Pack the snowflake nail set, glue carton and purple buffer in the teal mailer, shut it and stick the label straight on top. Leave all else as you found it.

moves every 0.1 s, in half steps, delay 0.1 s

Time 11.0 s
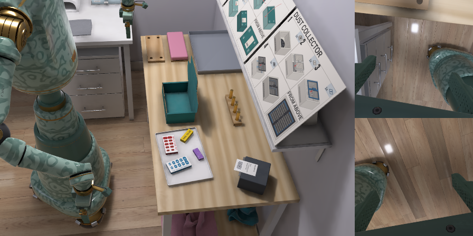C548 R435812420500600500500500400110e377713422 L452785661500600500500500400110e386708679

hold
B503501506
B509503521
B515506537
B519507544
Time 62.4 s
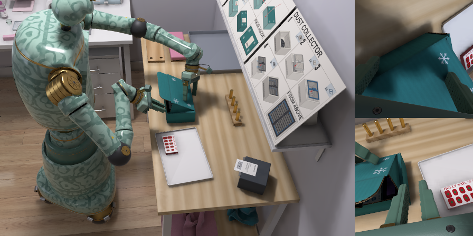C548 R500798537579560508510500401017e460786462 L531815571498588452455456422100e468757627

R486450532498500528523e518530595 L495506503506496501500
R489462547499500523500e562466567 L497504502506498501500
R492474552500500517500e591408536
R492482552499502516523e587394529
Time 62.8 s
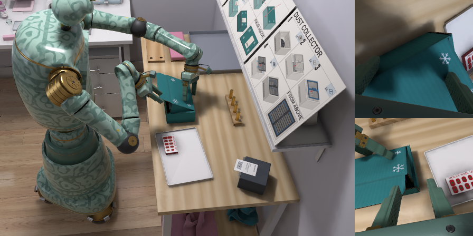C548 R497789545567574508511501401040e466787477 L531815571497589454457458420100e468756628

R490488569497500517500e571400552
R486492591497500517522e560404578
R484496602500500517500e545414588
R484498599500500517500e529428587
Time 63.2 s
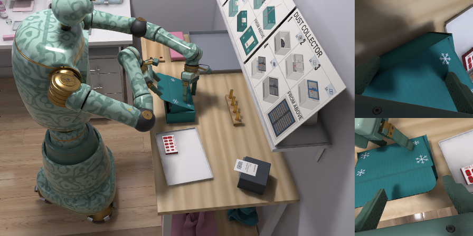C548 R495787560558581505510499401085e482765488 L531815571497589454457458420100e468756627

R490496566e514456558
R495496528e503484522
Re501500502
hold
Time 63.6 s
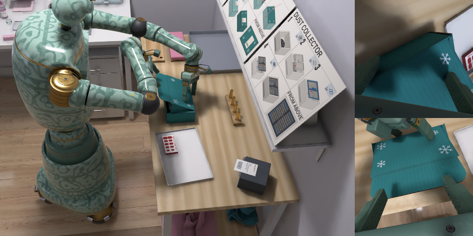C548 R493787571553585505510499401085e485755501 L531815571497589454457458420100e468756627

hold
hold
hold
R496512498501500492500e498500497
R493524497501500484500e498508497
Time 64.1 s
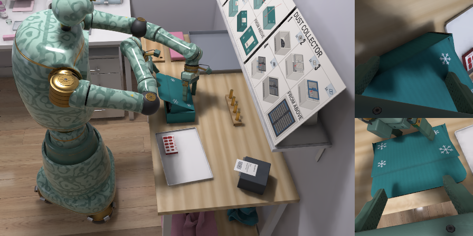C548 R493787571553585506511500401085e485755501 L531815571497589454458458420100e468756628

R490528497502498482500
R490528500502498482500
R494524499503500483500
R496520498502500486500
